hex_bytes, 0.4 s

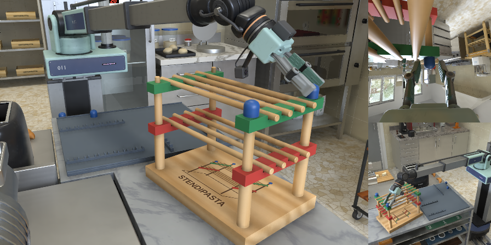R 241 164 631, 63 62 -48, 61 0 80, 42. Base. Camera 437, 0 36 93, 100 0 0

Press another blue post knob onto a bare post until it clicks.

74B82854881388E813905800800800
